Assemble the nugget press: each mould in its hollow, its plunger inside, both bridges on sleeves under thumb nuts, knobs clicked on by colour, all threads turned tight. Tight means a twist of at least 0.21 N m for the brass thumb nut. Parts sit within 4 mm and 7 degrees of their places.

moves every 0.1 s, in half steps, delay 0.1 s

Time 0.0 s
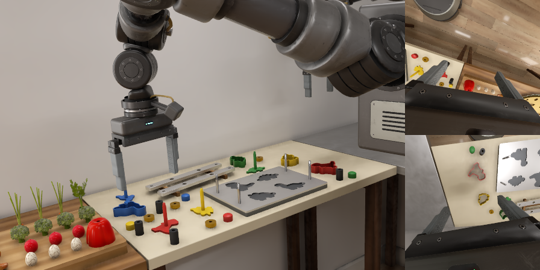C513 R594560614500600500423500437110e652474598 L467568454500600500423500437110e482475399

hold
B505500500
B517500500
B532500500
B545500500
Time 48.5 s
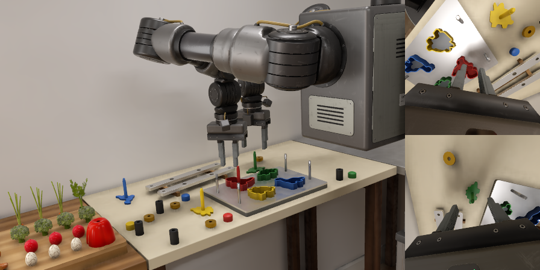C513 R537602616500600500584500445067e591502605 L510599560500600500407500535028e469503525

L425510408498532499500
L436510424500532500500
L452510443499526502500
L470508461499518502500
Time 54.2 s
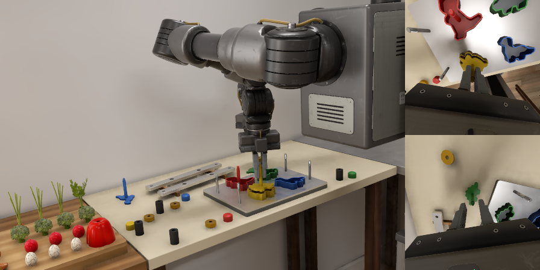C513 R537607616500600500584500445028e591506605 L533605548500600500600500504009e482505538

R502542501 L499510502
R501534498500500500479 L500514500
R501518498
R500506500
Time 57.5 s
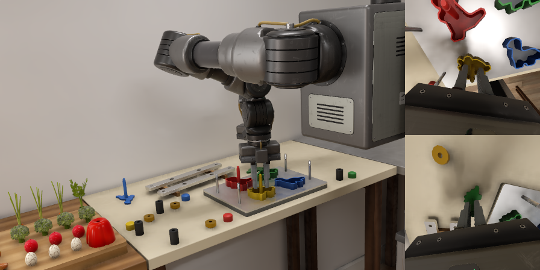C513 R537615616500600500584500445009e590514605 L533613548500600500600500505022e482513538

hold
R500490496
R504472486
R507456469500496500500 L500484500
R511452446500494500500 L500456500
R515456428500494500500 L496430502500496500506
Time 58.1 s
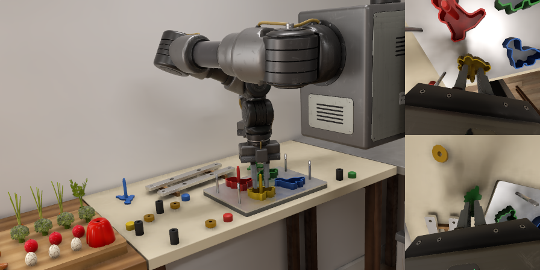C513 R538610612500600500584500446009e592510606 L533612548500600500600500505022e482512538

R518466415500494500500 L487418502500490500500e491422480
R519480414498494499500 L469430505500480500500
R517492421498494499500e494488494 L447454510500472500500
R511504439e489494491 L424480518500468500500
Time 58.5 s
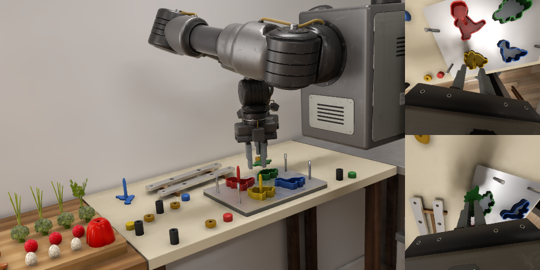C513 R542603595500600500587500450009e594503607 L530596549500600501599500513028e479497534

R506510459500496500500 L401496522500464500500
R504510477 L384504526498464499500
L371508528500466500500
R501502498498500499500 L366510529500466500500
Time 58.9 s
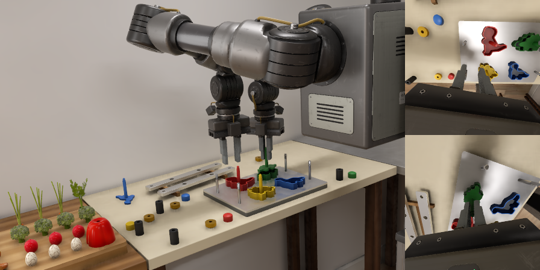C513 R543604586500600500588500453009e592503606 L510594553500600500593500537028e467496521

L363510530499466502500
L362512532501464503500e477510465
L363514530502464501500e486510477
L363514530502466501500
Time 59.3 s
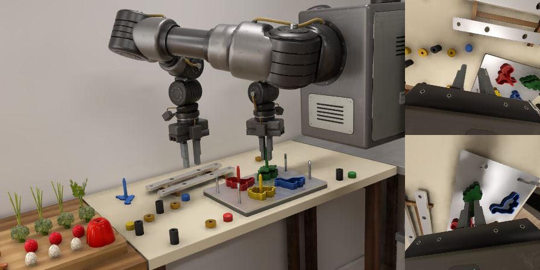C513 R543604586500600500588499452009e592503606 L481596560500600500580500560028e459499510

L365512531501466503500
L369512531499466502500
L380514528499466502500
L397514524501466503500
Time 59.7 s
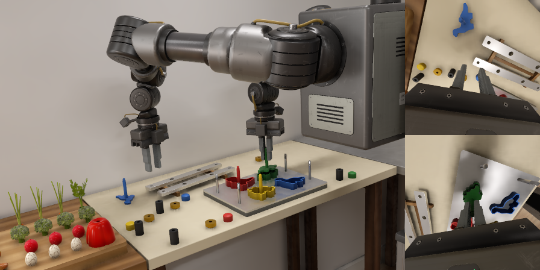C513 R543604586500600500588500452009e592503606 L451599566501600500562500578028e459503511

L415512521501466503500
L440512518502470501500
L464510513502476501500
L481508508499484502500
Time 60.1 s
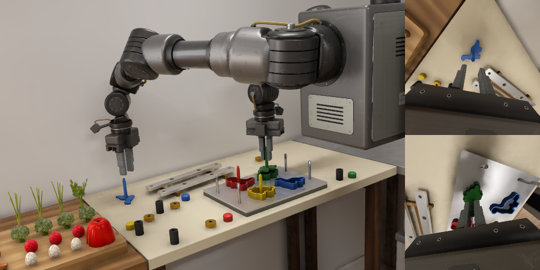C513 R543604586500600500588499453009e592503606 L432601570501600500541500591028e464511520

hold
hold
hold
hold
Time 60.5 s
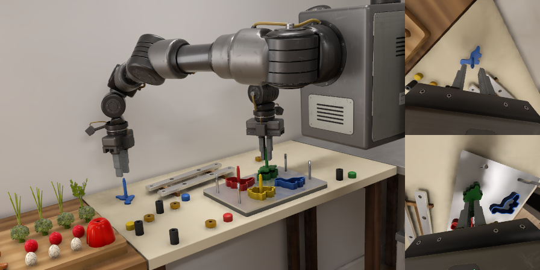C513 R543604586500600499588499453009e592503606 L430602571500600500534500594028e467514524

hold
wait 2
R501504498 L500514500
R501510498 L500532500
R500514500 L500544500
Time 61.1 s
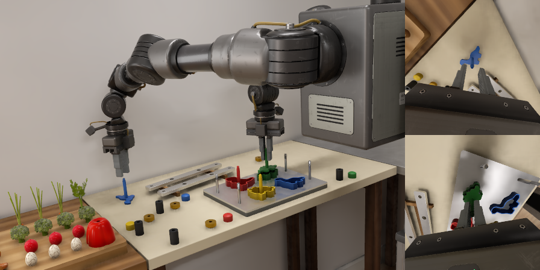C513 R543605586500600499588499452009e592503606 L430603571500600500534500594028e467515524

R499514502 L500546500
R500510500 L498542499
L498534499502498501479
L500518500
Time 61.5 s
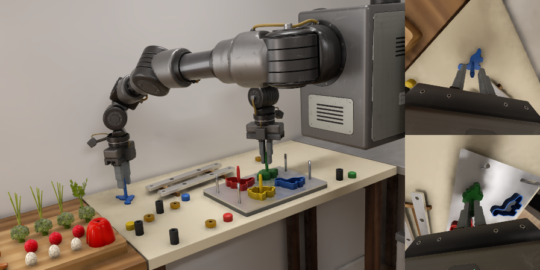C513 R543607586500600499588499453009e592506606 L430613571500600499534500594028e469522526

L500504500500500500500
hold
hold
hold
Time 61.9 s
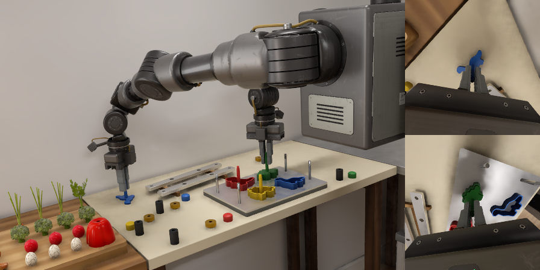C513 R543607586500600499588499453009e592506606 L430615571500600500534500594009e470524526

L500500500500500500497
hold
hold
R500512500
R500522500
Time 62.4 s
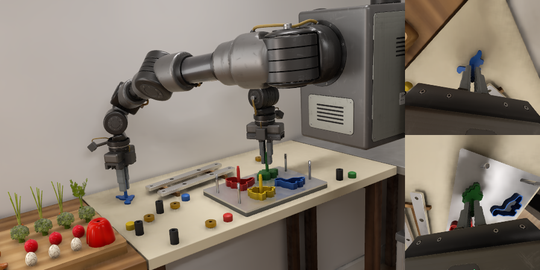C513 R543608586500600500588500452009e592506606 L430615571500600500534500594009e470525526

R500524500
R500520500
R500512500
hold
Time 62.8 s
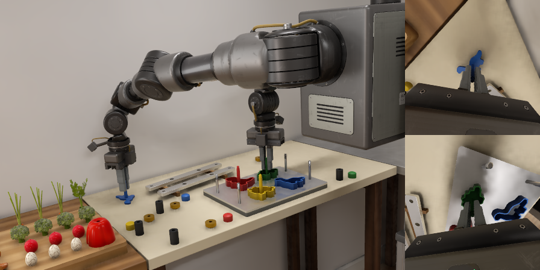C513 R543612586500600500588499453009e591509605 L430615571500600500534500594009e470525526

hold
hold
R500502500500500500513 L510478499500512500500
L522458499500524500500
L539450498500538500500
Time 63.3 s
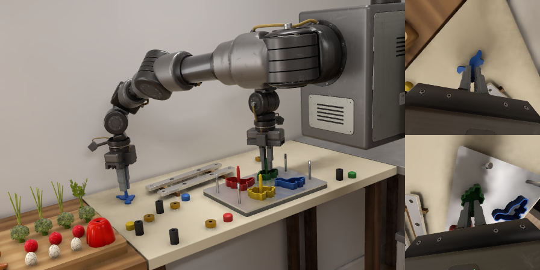C513 R543612586500600500588500453009e591509605 L430614571500600500537501593009e469523525

R501494498 L561458495500548500500
R500470500 L585462495500554500500e467452457
R502444501 L604466494500554500500e480458467
R511434502 L619468492501554498500
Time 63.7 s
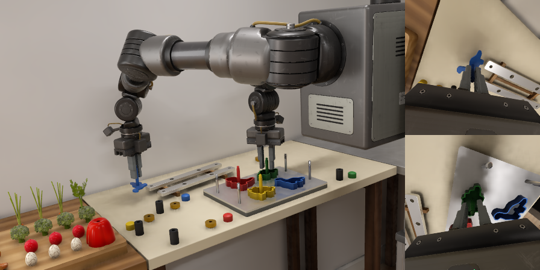C513 R543610586500600500588500453022e591508606 L443605570499600500565501576009e461510517

R523440504 L630470489499554497500
R543460510 L633470491498554499500
R564480517 L635472492498556499500
R587496522e566482537 L635474492498554499500
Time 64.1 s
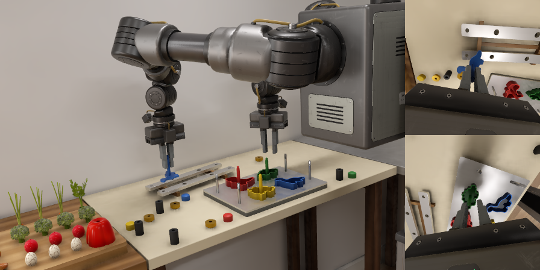C513 R548598587500600500588500452022e597499609 L469598568499600501590501544009e461502514

R608504525 L638478492498554499500
R625508528 L633482491498554499500
R633512531 L633488491498554499500e549480555
R627512529 L633492491498554499500e559484561
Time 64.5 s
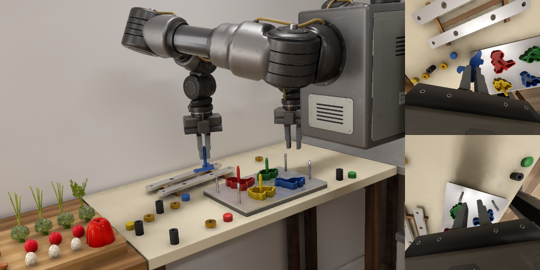C513 R570598592500600500588500452022e615497618 L497593567499600501600501504009e467497521

R615514527 L633498491498554499500e566494565
R594512522 L631510492499554497500e574504568
R574512516 L629520491499554497500e583510568
R549512511 L620528490500552500500
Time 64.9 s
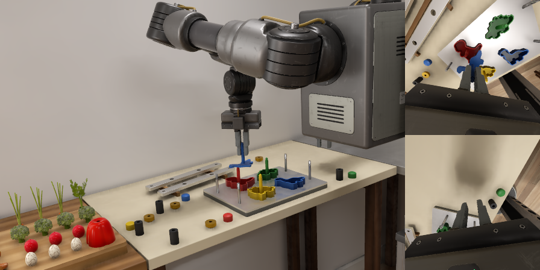C513 R595601597500600500588500453022e638498624 L526593565499600500593501464009e481495535

R531510507 L613532491500554500500
L592530494499554497500
R503502499 L570530496499552497500
L546530497501544498500
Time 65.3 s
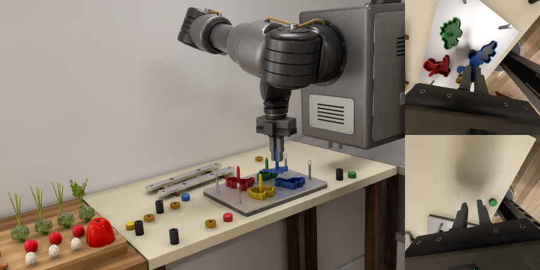C513 R603603599500600500588500453022e646500625 L550599563500600500572500431009e499500548

L527524498500530500500
L513514498500516500500
hold
L500500500
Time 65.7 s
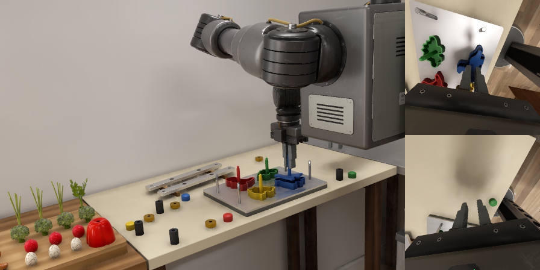C513 R603603599500600500588500453022e646500625 L557604563500600500553500415009e506504551

hold
hold
hold
hold
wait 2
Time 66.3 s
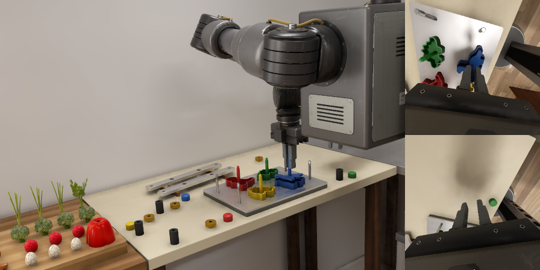C513 R603603599500600500588500453022e646500625 L557604563500600500553500415009e506504551

L502502501
L505504503500498500500
L505504503
L503506502
L502512501
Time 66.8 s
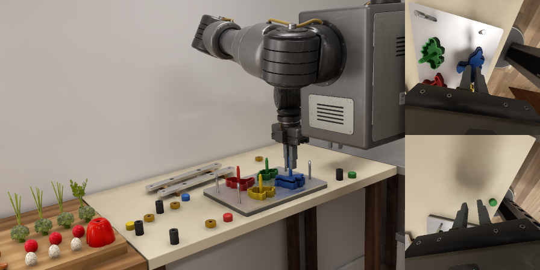C513 R603603599500600500588500453022e646500625 L558605563500600500554500416009e507504551

L501514498
L501510498
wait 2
L499502497
L499498497
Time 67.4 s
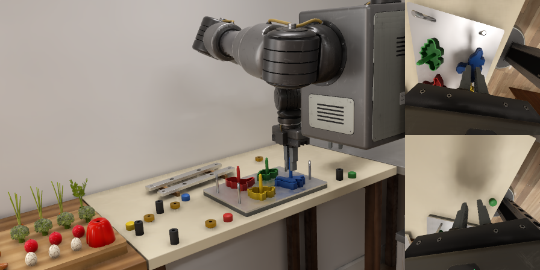C513 R603603599500600500588500453022e646500625 L558606563500600500554500416009e507506552

L499496497
R500498500
L500504500
L500510500
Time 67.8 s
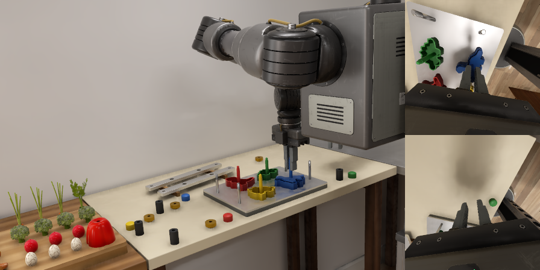C513 R603603599500600500588500453022e646500625 L558606563500600500554500416009e507505552

L500508500
hold
hold
hold
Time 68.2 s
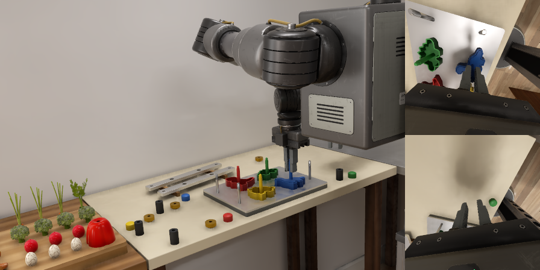C513 R603603599500600500588500453022e646500625 L558607563500600500554500416009e507507552

L500512500
L500522500
L500524500
L500520500
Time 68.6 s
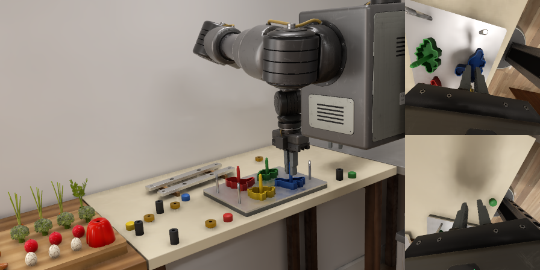C513 R603603599500600500588500453022e646500625 L558610563500600500554500416009e507508552

hold
hold
hold
L500502500500500500513
hold
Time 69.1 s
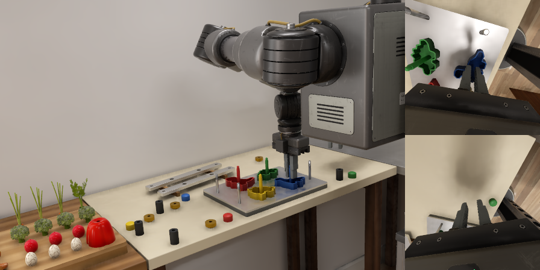C513 R603603599500600500588500453022e646500625 L558612563500600500554500416009e508511552

hold
hold
L500494500
L500470500
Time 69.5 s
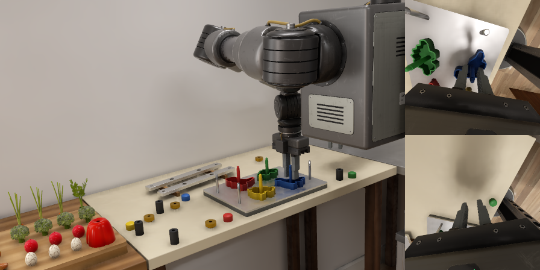C513 R603603599500600500588500453022e646500625 L558613563500600500554500416022e508511552

L497442498500498500500e492446493
L485416491500496500500
L467406480500494500518
L447430468500490500500
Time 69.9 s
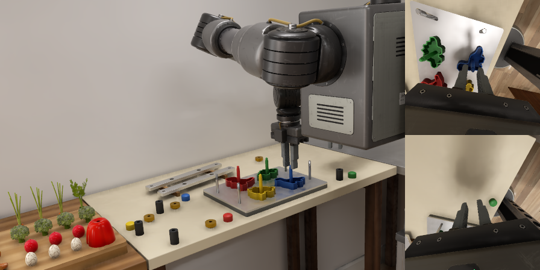C513 R603603599500600500588500453022e646500625 L557602563500600500555500417022e506501550

L428464457500486500500
L411492447500484500500
L396508436498486499500
L392518428498486499500e400508426
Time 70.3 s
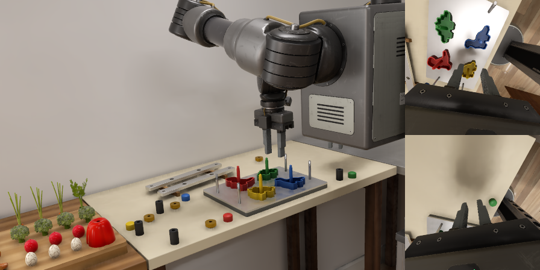C513 R603603599500600500588500453022e646500625 L542592554500600501563501422040e490493541

L394522425499484502500
L399524423499484502500
L398526420500486500500
L400526421500486500500
